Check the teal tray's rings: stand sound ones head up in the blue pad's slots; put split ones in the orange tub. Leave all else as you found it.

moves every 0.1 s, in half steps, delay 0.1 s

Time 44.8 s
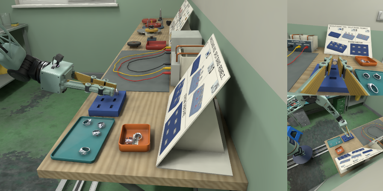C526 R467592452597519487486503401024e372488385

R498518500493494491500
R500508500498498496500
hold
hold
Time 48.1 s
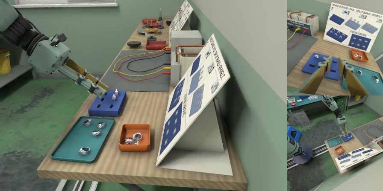C526 R460585440576565493497492400029e378445366

R485502457499498544500
R485504457499496544500
R487508457499496544500
R488508459501496544500
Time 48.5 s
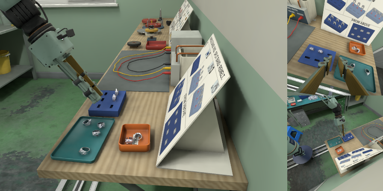C526 R457586429552585495504492400029e388430352

R488514461501496544500
R488518461501494544500
R490528467501494544500
R493534475502494542500
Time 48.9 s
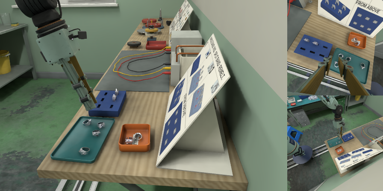C526 R454589421526597497510494401029e399426345

R494536485504496540500
R497534492503496532500
R500524498502496522500
R500512500
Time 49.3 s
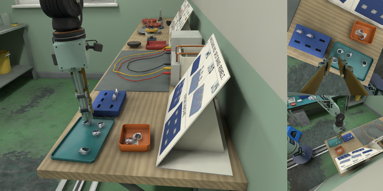C526 R452596418504600499514499401029e409431343

hold
hold
hold
hold
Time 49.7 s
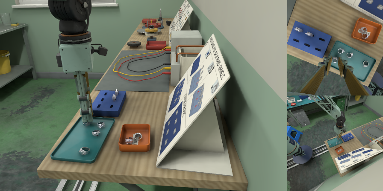C526 R452596418501600500515500401029e410431343

hold
R500502500
R500502498
hold
hold
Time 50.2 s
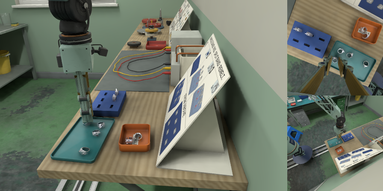C526 R452597418500600500515500401029e410431343

hold
R500508502
R500518502500498502500
R500522502
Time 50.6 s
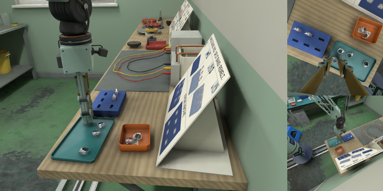C526 R452597418500600500515500401029e410431343

R502520500
R500514500
R500510500
R500504500
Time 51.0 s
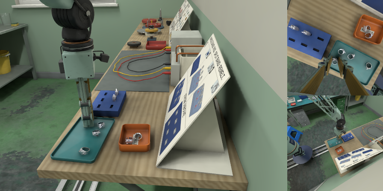C526 R453602418499600500516500401029e412434345

hold
hold
R500502500500500500492
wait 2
R500502500500500500490
hold
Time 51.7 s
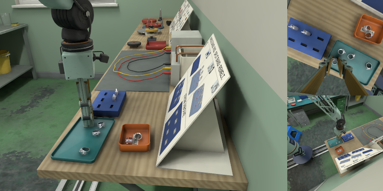C526 R453602418500600500516500401023e412434345

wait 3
R500488500
R500476500500500498500
R502468500499502488500
R502470502495504476500
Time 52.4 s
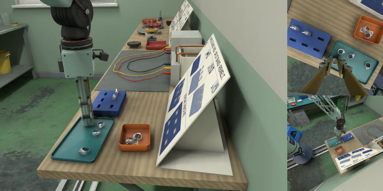C526 R453599418500600500516500401023e411433344

R502468504494506466500
R503466508496506460500
R505466512496506458500
R508470515496506458500
